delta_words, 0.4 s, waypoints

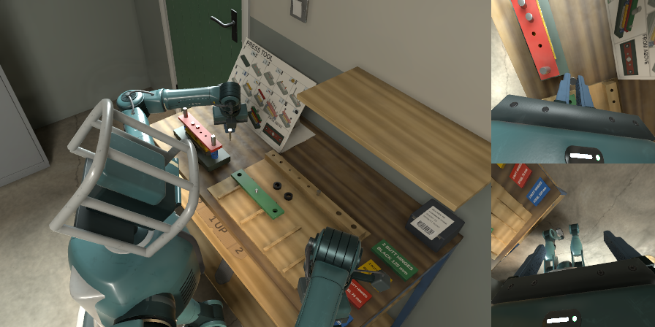R 137 718 322, 0 100 0, 14 0 -99, 110. L -54 891 1057, -4 94 34, 99 -1 14, 12. Base. Camera 1055, 0 71 70, 100 0 0

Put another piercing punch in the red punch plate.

R right 0 L left 111 down 6 away 64 ccw 13 close 12 B500500500
